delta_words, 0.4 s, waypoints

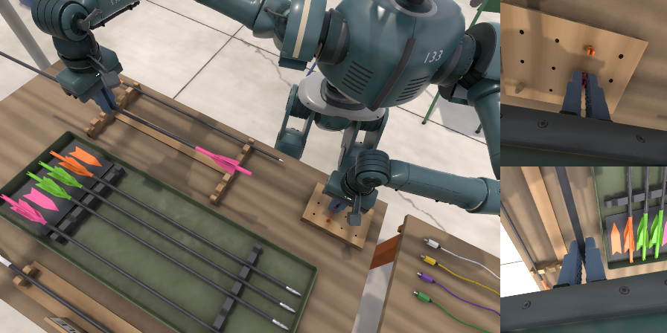R -276 500 426, 1 100 0, -46 0 -89, 7. L 285 666 269, 0 100 -1, -89 0 46, 7. Base. Camera 1517, 8 87 49, 100 -9 0

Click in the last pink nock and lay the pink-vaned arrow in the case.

R left 1 up 1 tipaway 0 close 7 L left 20 up 40 tipaway 6 ccw 9 tipleft 7 close 7 B500500500
